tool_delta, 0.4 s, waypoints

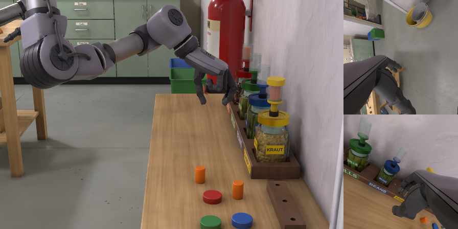R 106 358 1155, 6 100 0, 99 -6 -12, 39, tips 15 20 125, 23 74 126, 5 74 126, -11 40 66, -27 38 60. L -559 327 1740, -68 74 3, -45 -39 -80, 96, tips 15 12 123, 26 -105 124, 5 -106 125, -16 -106 122, -40 -102 103. Base. Camera 507, 0 33 95, 100 0 0

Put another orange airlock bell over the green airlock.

R350477570505496540500t500500500i500499500m500500500r500500500l500500500 L500500500500500500500 B500500500
